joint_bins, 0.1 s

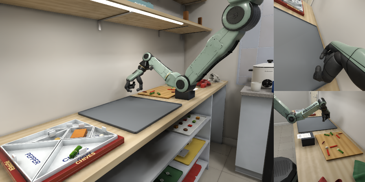R joints 11 35 87 30 -100 -53, 710 -12 78, 3 -6 -100, 61 79 -3, 17, tips 22 31 129, 23 82 131, 8 52 89, -13 49 79. Torso joints 578. Base. Camera -56 850 333, 64 -74 -21, -76 -64 -4

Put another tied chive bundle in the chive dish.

139 130 124 133 124 122 39 128 128 128 128 128 128 128 128 128 128 128 128 128 128 128 128
